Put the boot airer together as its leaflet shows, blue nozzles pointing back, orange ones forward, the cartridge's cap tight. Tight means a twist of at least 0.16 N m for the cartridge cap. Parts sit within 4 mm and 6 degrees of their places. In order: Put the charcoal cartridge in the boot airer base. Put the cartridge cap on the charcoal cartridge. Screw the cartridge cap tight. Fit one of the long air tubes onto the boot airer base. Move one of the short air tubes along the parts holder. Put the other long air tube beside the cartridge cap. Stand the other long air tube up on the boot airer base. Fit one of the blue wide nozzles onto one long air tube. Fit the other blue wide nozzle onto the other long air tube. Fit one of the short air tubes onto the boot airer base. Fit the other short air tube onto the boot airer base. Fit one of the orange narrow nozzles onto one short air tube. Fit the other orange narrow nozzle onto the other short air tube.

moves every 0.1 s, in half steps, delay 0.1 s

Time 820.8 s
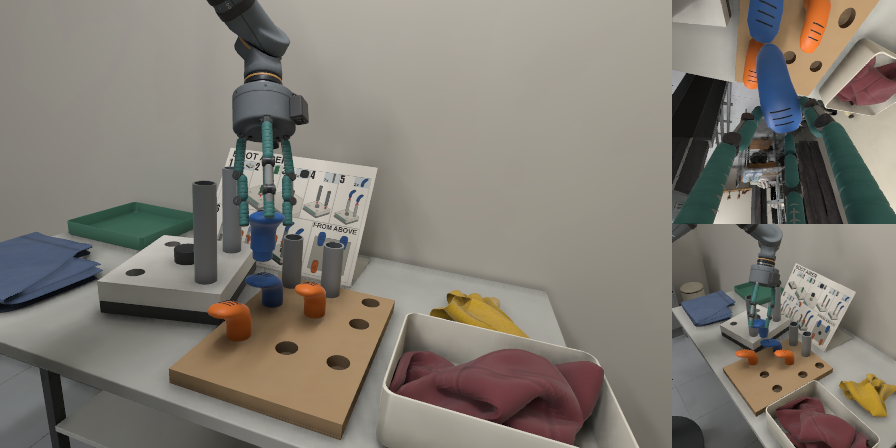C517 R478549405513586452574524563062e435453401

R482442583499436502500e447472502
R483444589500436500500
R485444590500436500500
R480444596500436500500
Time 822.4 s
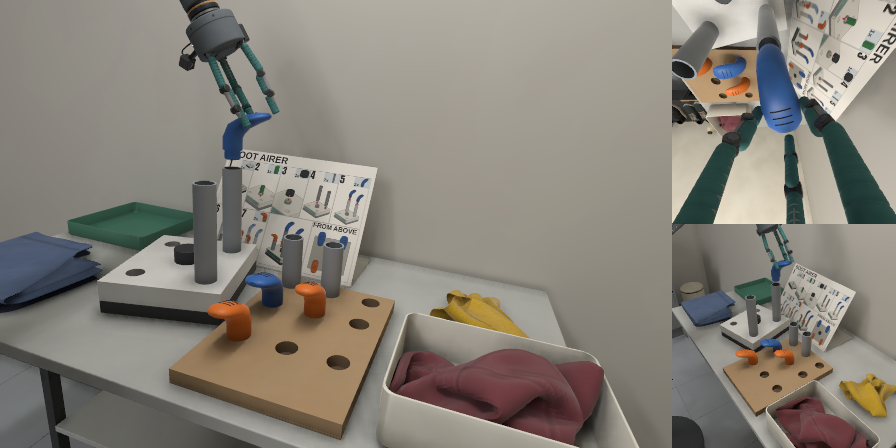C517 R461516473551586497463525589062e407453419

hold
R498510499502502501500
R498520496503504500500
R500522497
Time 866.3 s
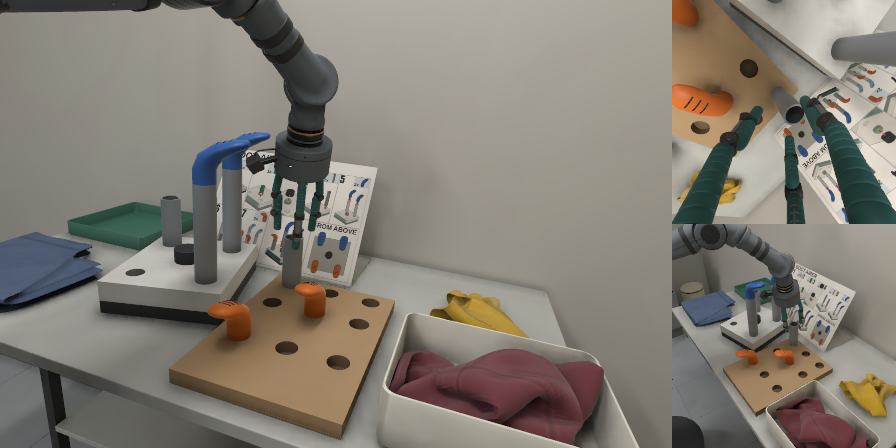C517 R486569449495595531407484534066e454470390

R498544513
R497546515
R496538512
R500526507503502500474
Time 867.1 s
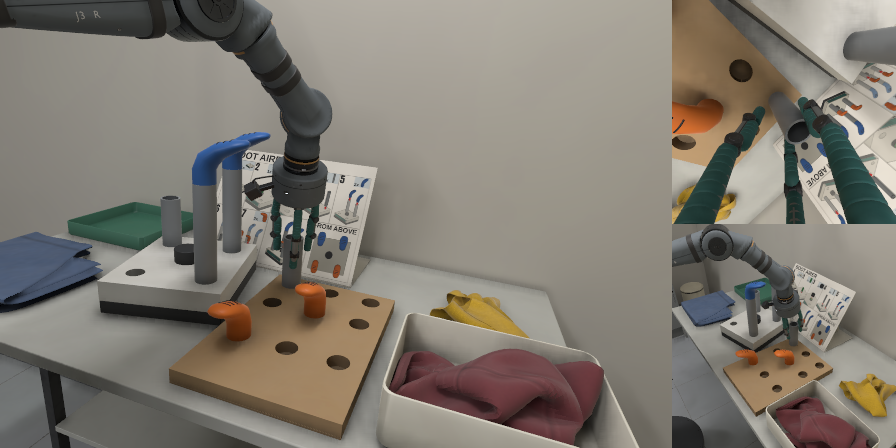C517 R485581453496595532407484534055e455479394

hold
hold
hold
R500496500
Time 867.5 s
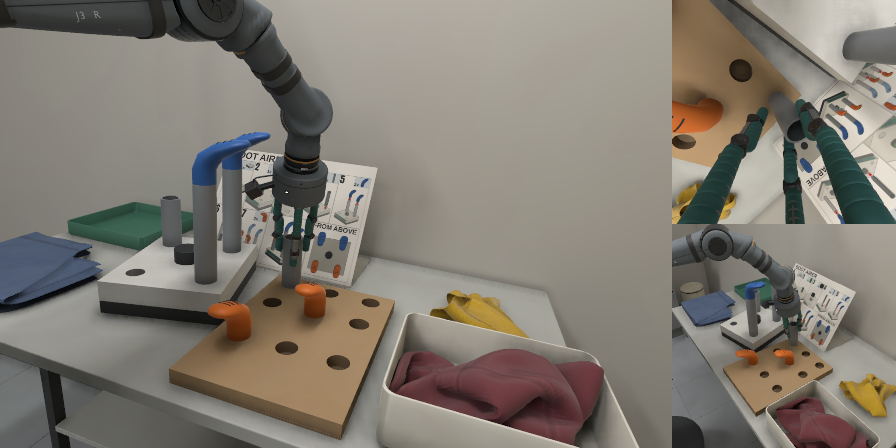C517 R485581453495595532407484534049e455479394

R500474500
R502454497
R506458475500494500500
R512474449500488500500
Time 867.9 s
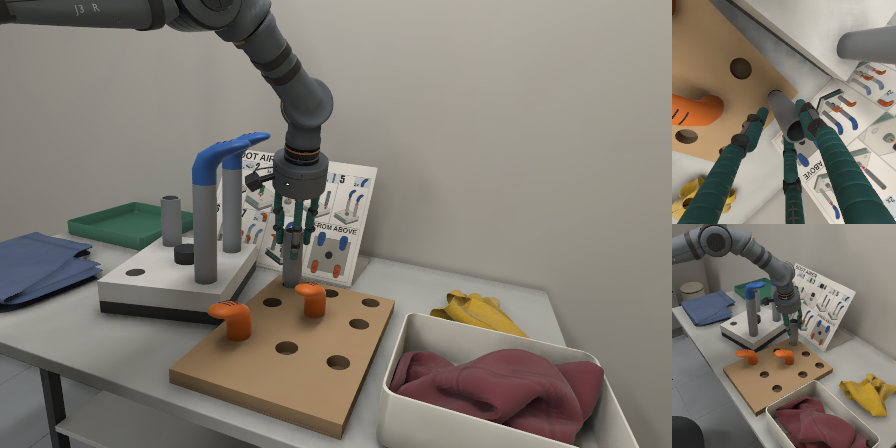C517 R485576453496595532407484534049e454475393

R505480420500480500500
R490474400499472502500
R464466396500466503500
R442462402499464502500
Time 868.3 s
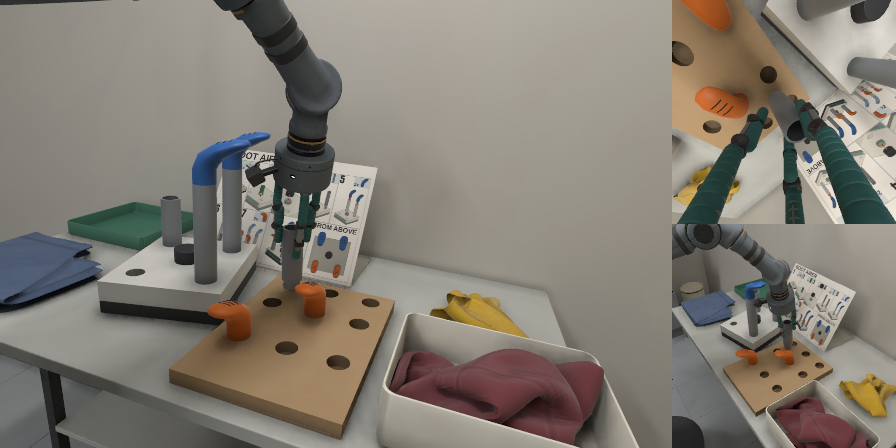C517 R486571437492595531403485521049e456466381

R422460417499466502500e470440439
R408458432498468503500e458442448
R398460447498470503500e449444458
R391462459498472503500
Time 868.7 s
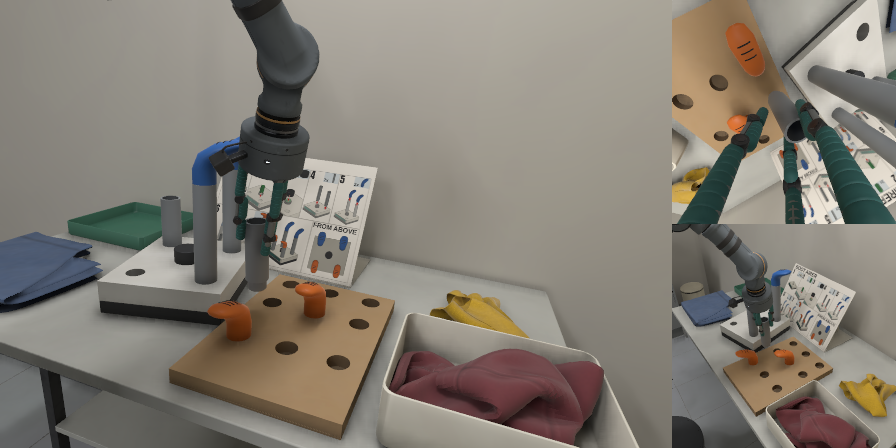C517 R473563420486595529401486499049e450452367

R385464475498474503500
R382468487499476502500
R380476503499480502500
R381484518498482503500
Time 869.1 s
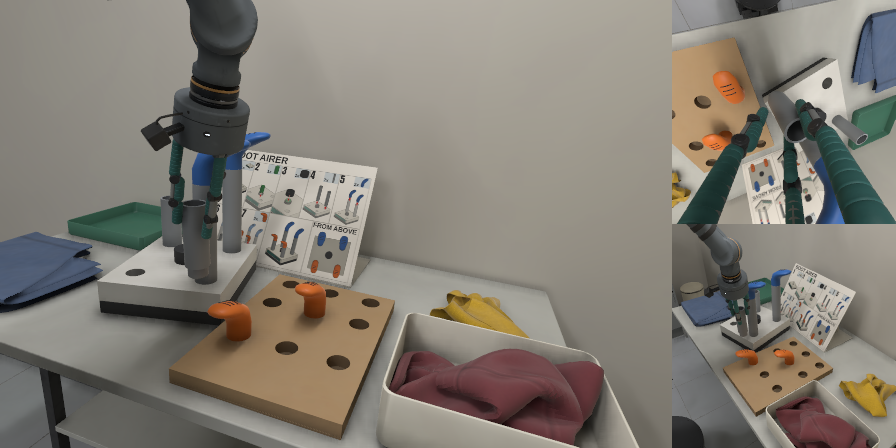C517 R446554412481595525404486478049e436441361

R386496539498486503500
R398508557499488502500
R418522570
R442532574
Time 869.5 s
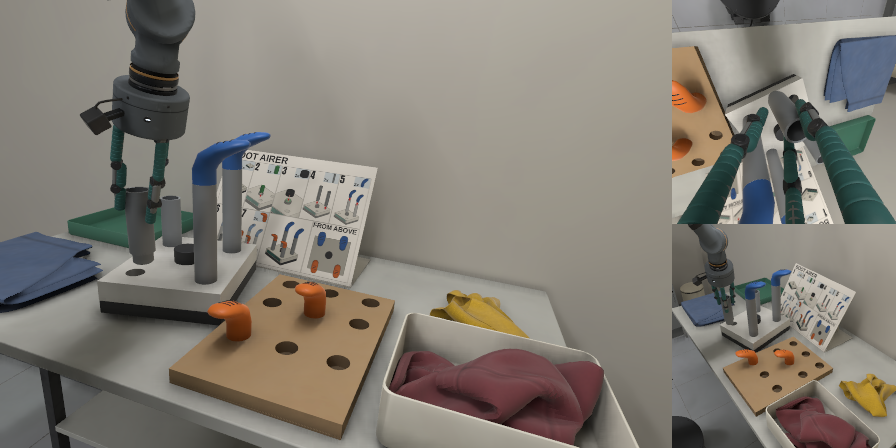C517 R422553420477595521407485467049e424438369

R467530560
R488522541
R498510520
hold
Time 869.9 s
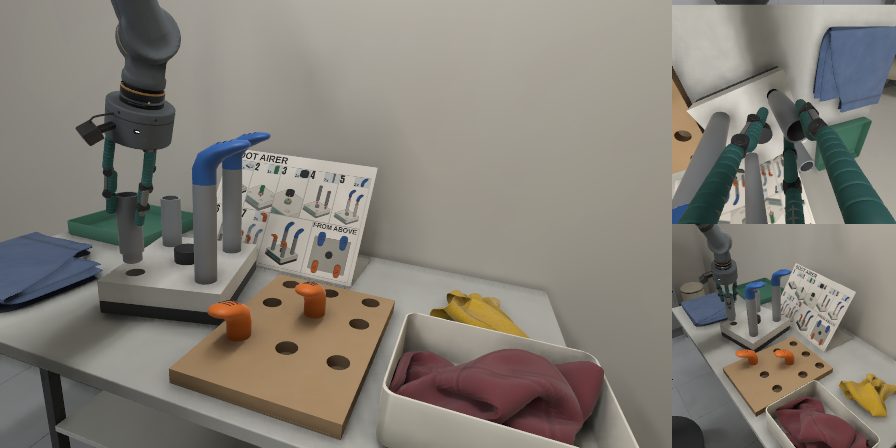C517 R413559433477595521407485466049e421444381

R500498500
hold
R500502500
R503514500499498502500
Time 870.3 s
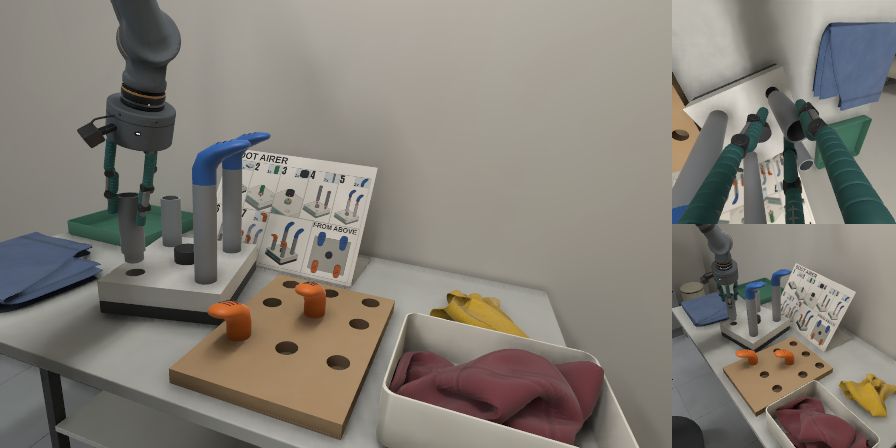C517 R413559434477595521407485467049e421444382

R504526501496498502500
R504526501
R500522500
R498522499
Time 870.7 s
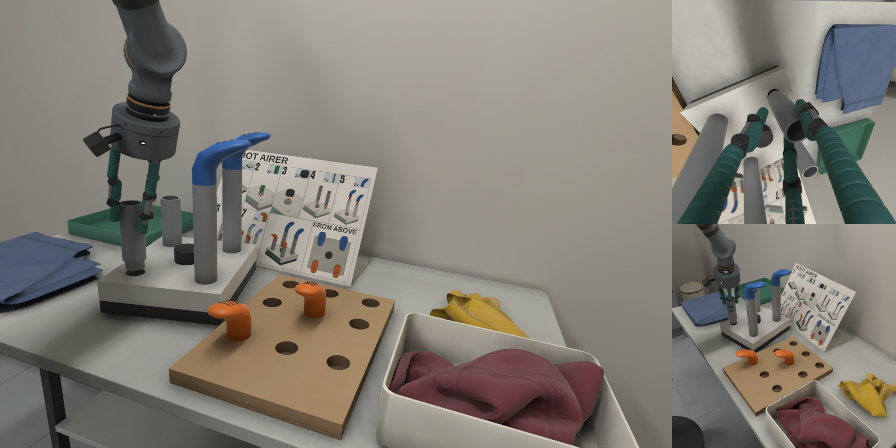C517 R414564434476595519407483466049e422447385

R500522497
R501524498
R501524498
R500514500
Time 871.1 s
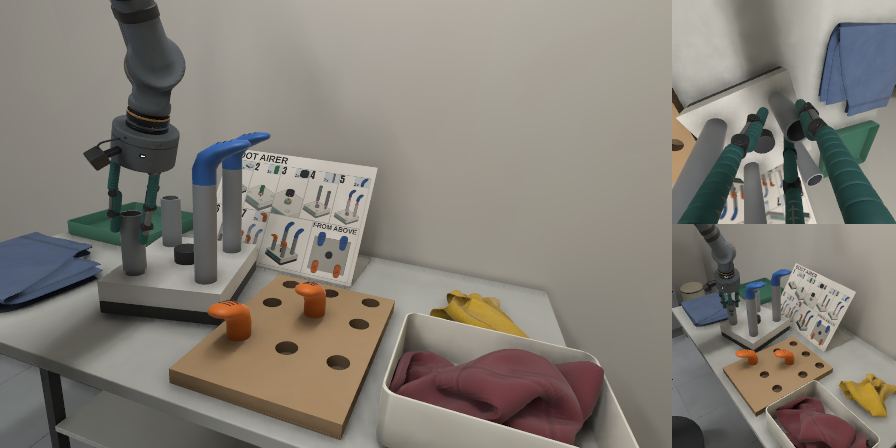C517 R413569433476595520407484466049e423451386

hold
R500502500500502500500
hold
hold
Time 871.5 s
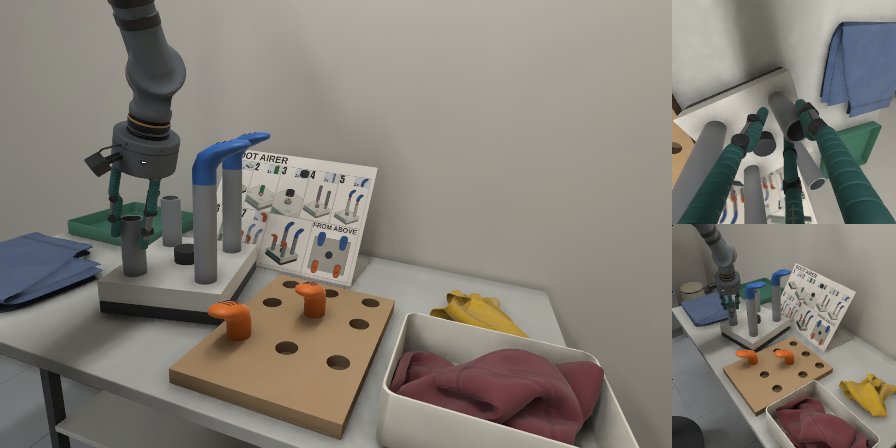C517 R413570433476595520407483466049e423452387

R500502500500500500517
hold
hold
hold
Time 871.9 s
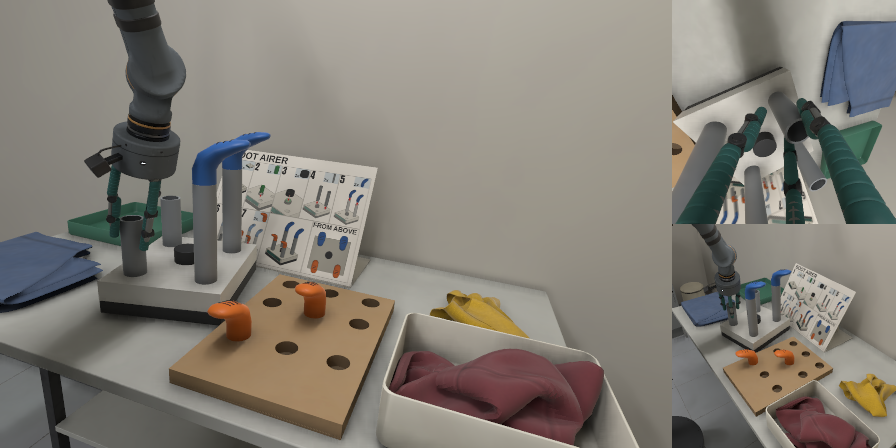C517 R413571433476595520407483467057e423452387

hold
hold
R501496498
R506476495
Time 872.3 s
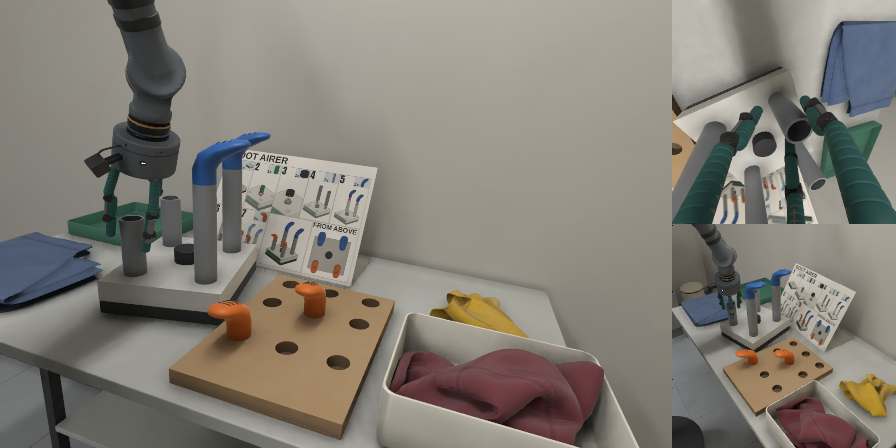C517 R413571433476595520407483467066e423452387

R514452488
R522434469497508500500
R532426449492520501500
R549428432485540504500
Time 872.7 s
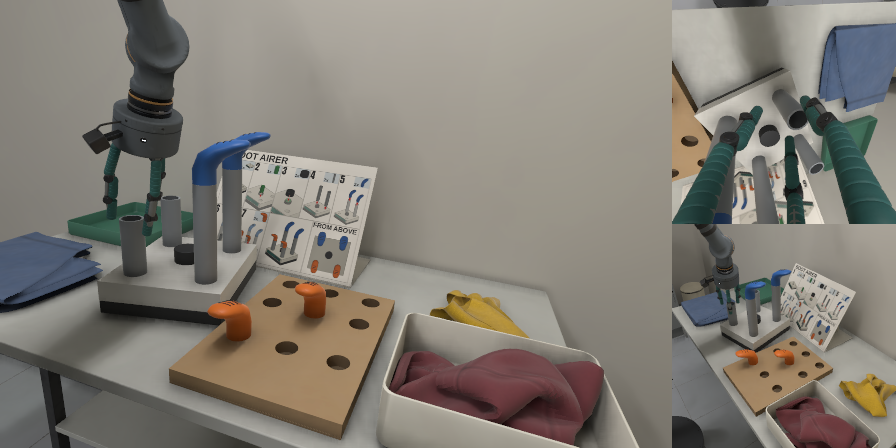C517 R417559429476595520406483471066e423445380

R559438424479560505500
R567452430478570504500
R570462440476572503500
R574472455476572503500
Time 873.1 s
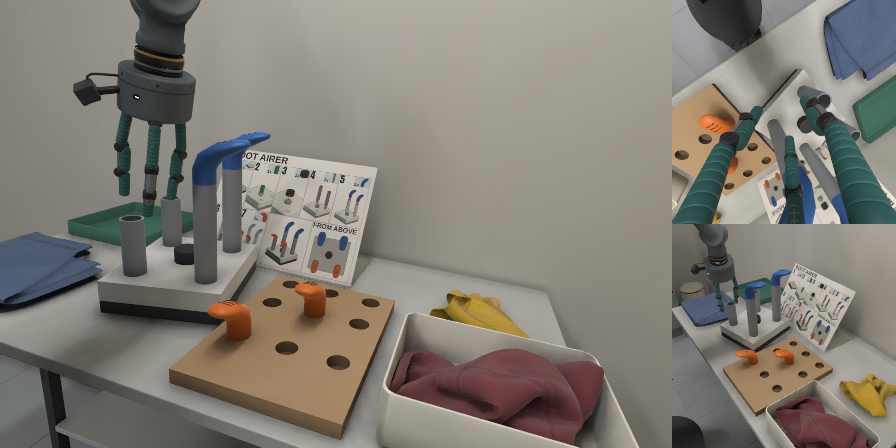C517 R430546413482597517404479518066e425434365

R579480465479574502500
R583486476480574500500
R586492486481574499500
R590500498482574497500e534520517
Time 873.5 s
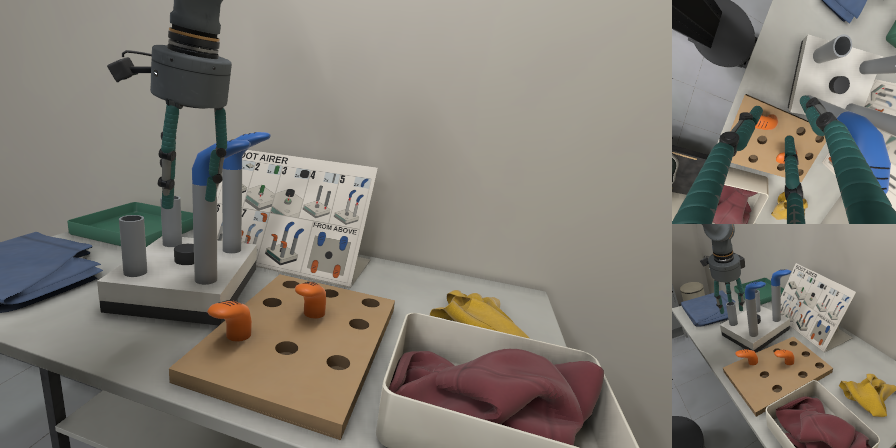C517 R448542406487599512429483568066e429432361

R595506509485574497500
R602516516486576495500
R606526527486576495500
R606538541489570495500
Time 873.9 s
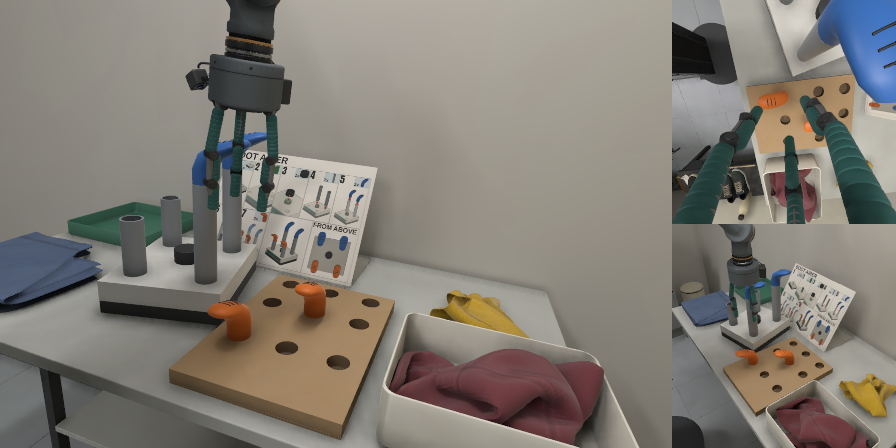C517 R469544407493600506478493597066e438437366

R602550550491564491500
R594564555494554491500
R581576555496542492500
R562588551497528493500
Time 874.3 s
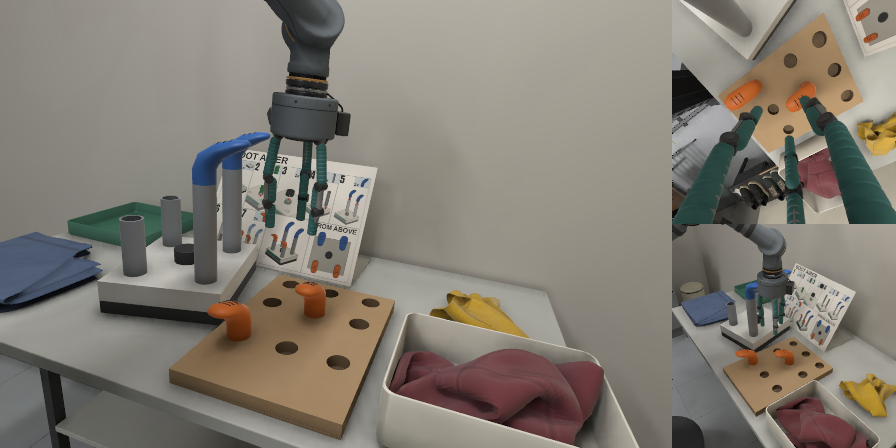C517 R490555417498600501522500598066e450453380

R542594547502516494500
R523578533
R509554519
R503526507
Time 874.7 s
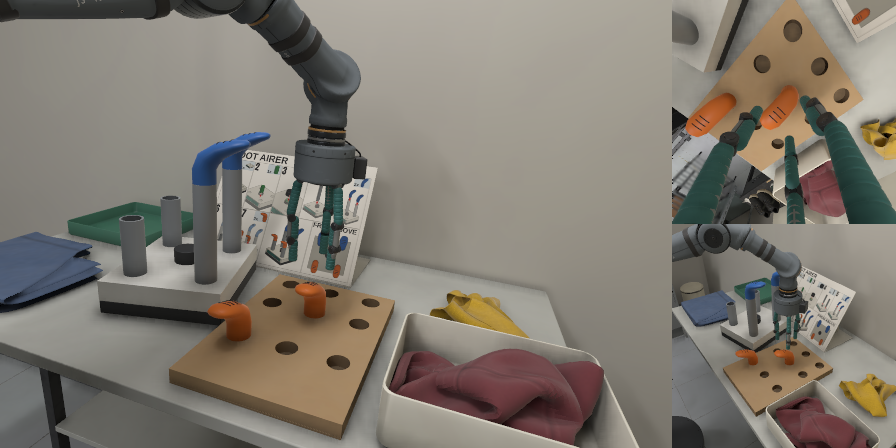C517 R497573425499600500533500595066e457472390

R500508503
R500502503
hold
R499504502
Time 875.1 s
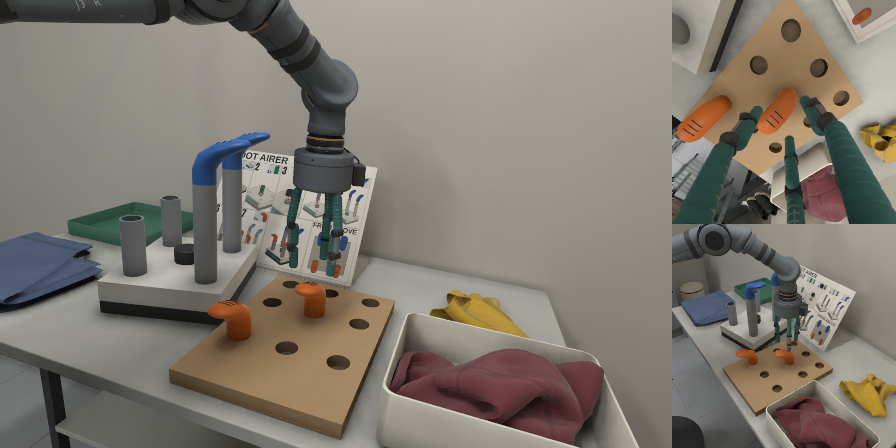C517 R498575426500600501532499595066e458474391

R500518500498500499500
R502536501
R503550502500500497500
R502556501
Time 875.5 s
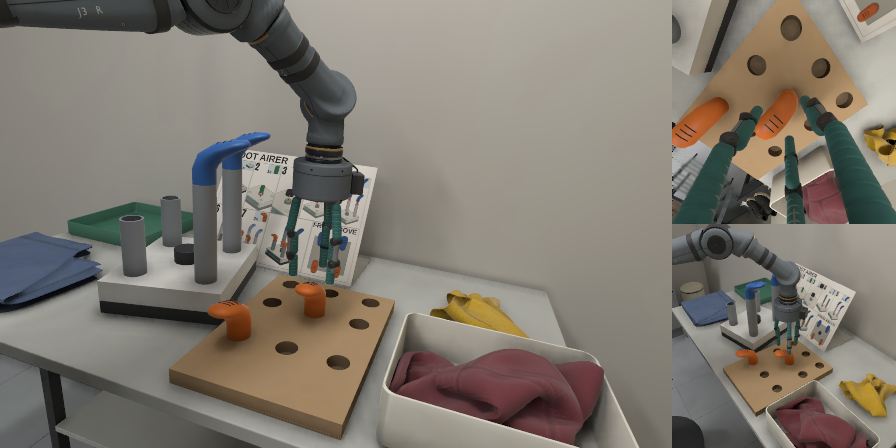C517 R498580426501600500532499595066e458477392

R500544500
R501526498501500498475
R501512498
hold
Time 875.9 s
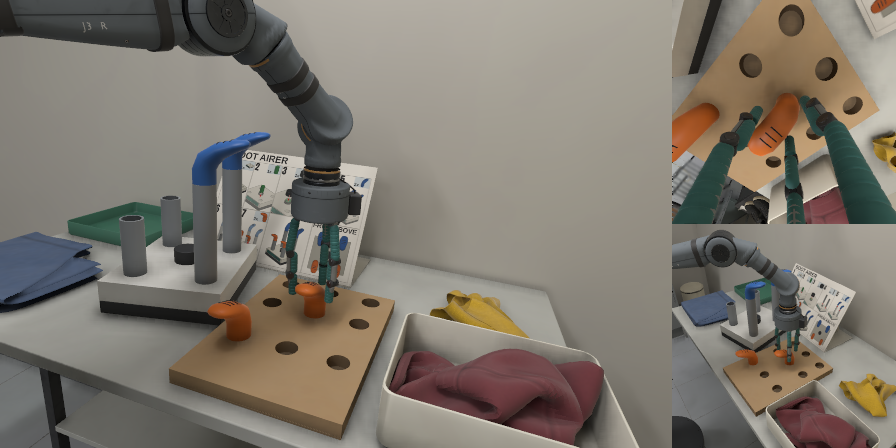C517 R498589426502600500532499595064e459483394

hold
hold
hold
hold
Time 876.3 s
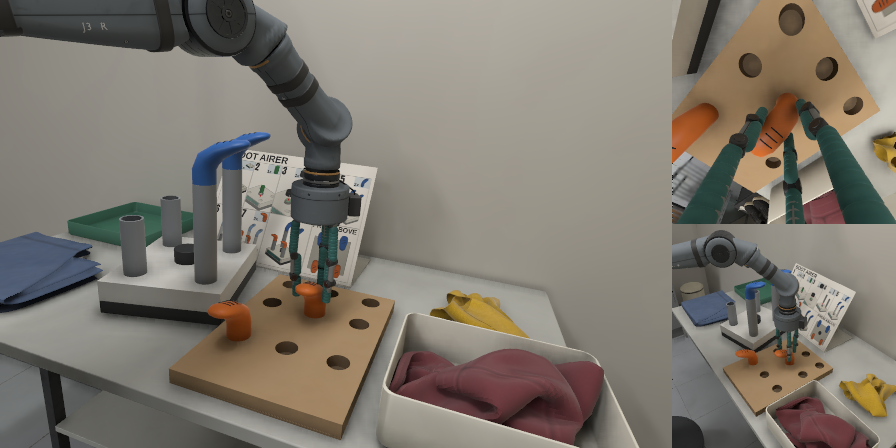C517 R498589426502600501532499595051e459483393

hold
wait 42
R500496500
R500474500
R498446499
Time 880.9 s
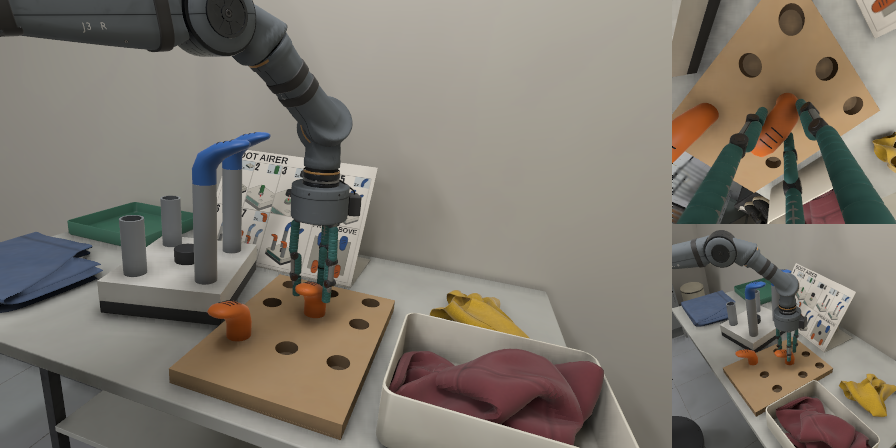C517 R498589426502600501532499595051e459483393

R490420493499502502500
R479402485499504502500e481422474
R459396475499508502500
R441396463499514502500
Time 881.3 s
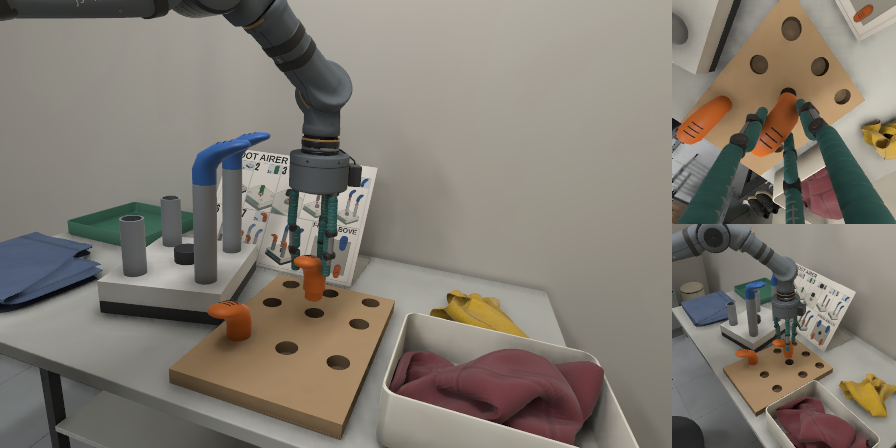C517 R497576425502600501533498594051e456469390

R424404458500522503500
R411412459499528504500
R405422461497532505500
R397430466497536505500
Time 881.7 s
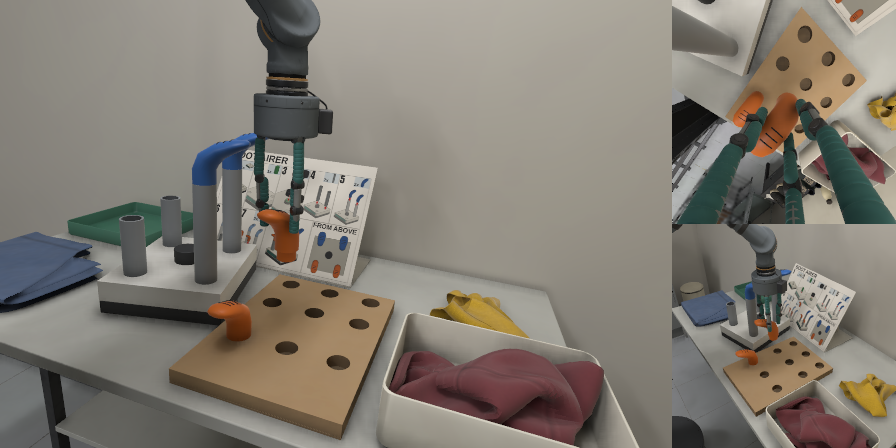C517 R481551417503600502547496588050e444446379

R390436475497542505500
R383442485497546505500
R378452502497550505500
R377462520498554503500
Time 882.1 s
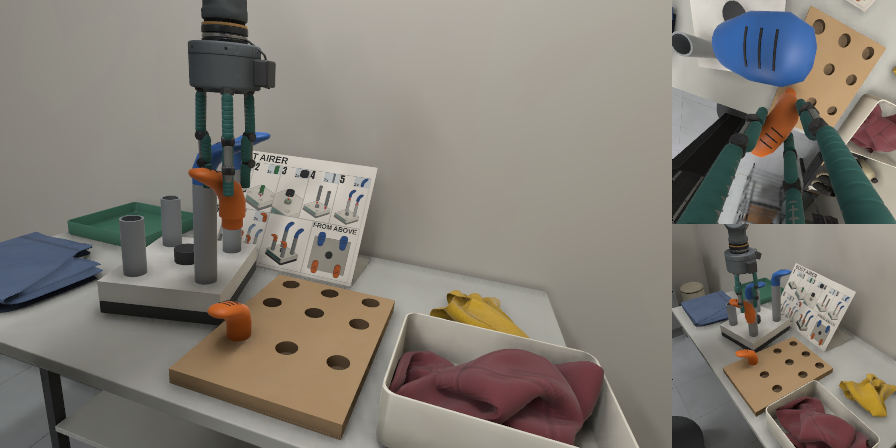C517 R457537411502600502572497569050e427431370

R383474544498556503500e442488513
R389484563498554503500
R404494583498550503500
R417502598499546502500
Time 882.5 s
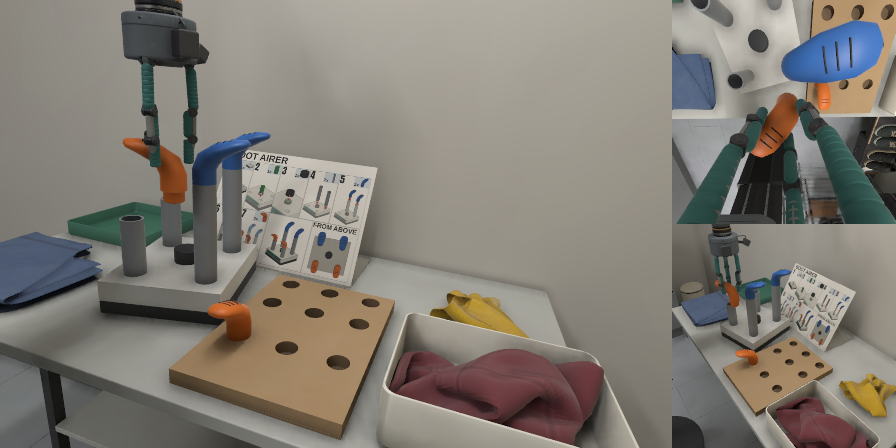C517 R432531420501600501594499535050e413428372

R432512609499540502500
R443518614502534501500
R457522619503526500500
R467524622503520500500
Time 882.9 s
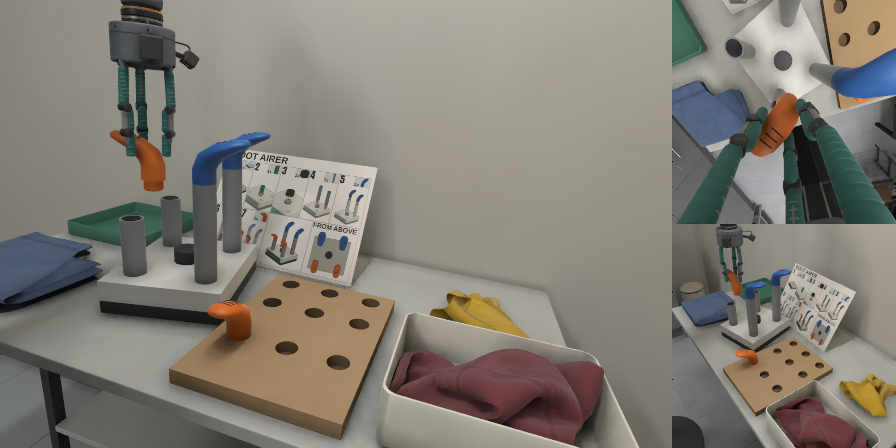C517 R417533443499600499600501504050e406433392

R476526620503512500500
R483528613504506501500
R490524589
R499516560
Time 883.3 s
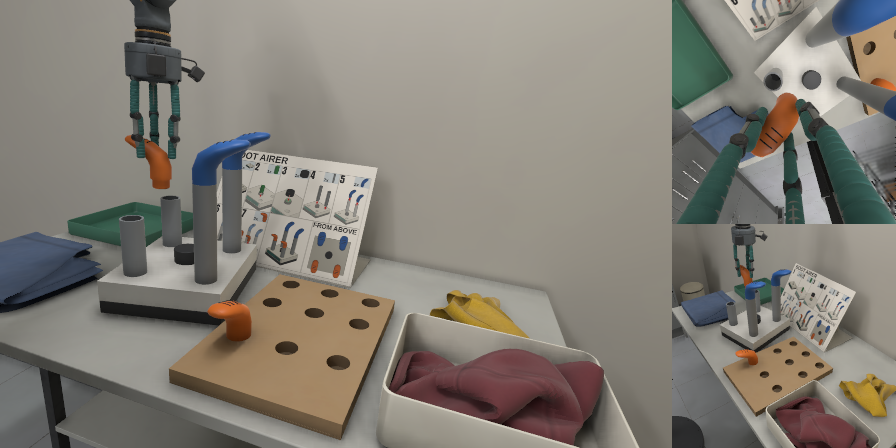C517 R411538469499600499600501493050e401447414

R502506528
R501500508
hold
hold
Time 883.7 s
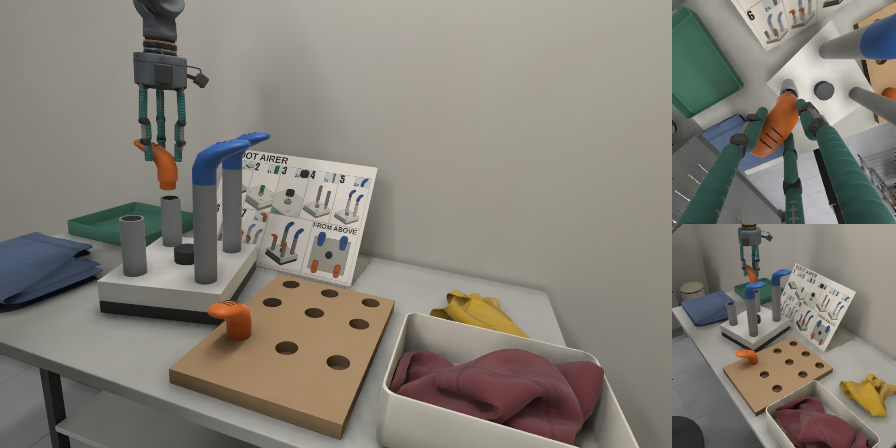C517 R410540477499600500600501493051e400453421

hold
hold
hold
hold
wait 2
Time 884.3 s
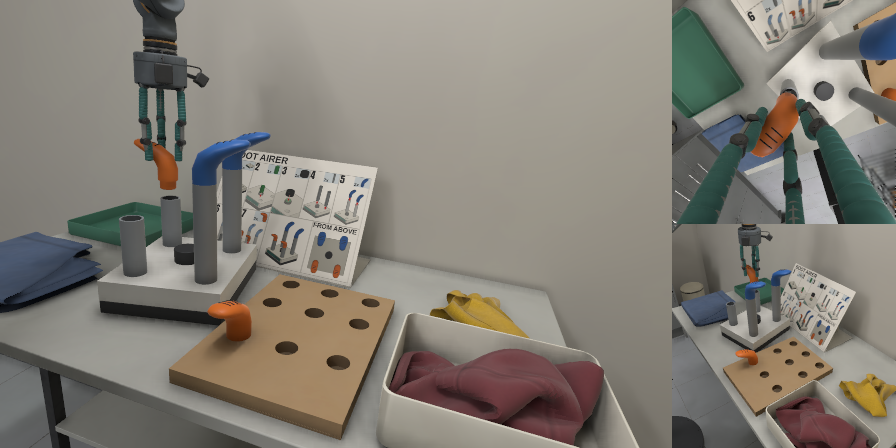C517 R411540477499600501600501493051e401452420

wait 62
R505508496498498496500
R507516493497496493500
R505520496
R502520497
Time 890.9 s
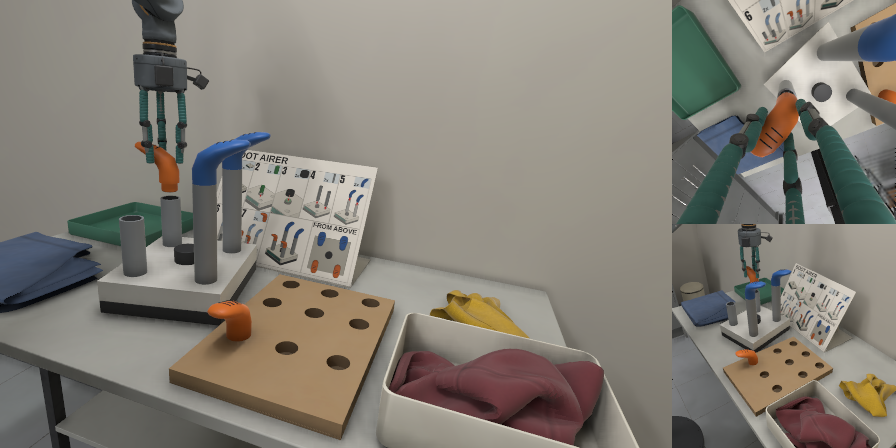C517 R411542476501600500600499494051e400453421

R501522498
R500524500
R500524500
R500524500
